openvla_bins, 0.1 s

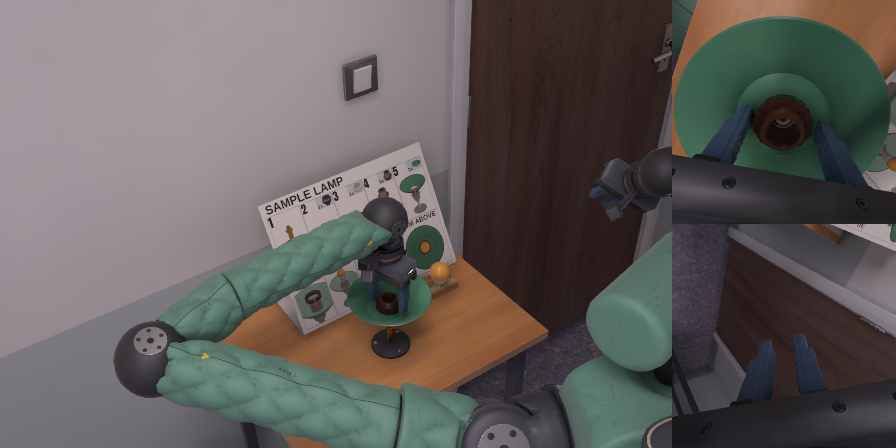R 530 -54 1535, -21 17 96, -84 -54 -8, 20. L 107 157 1573, 8 79 61, -77 -34 54, 63. Camera 1220, -7 -79 -61

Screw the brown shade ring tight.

128 128 128 128 128 128 47 128 128 128 124 96 104 146
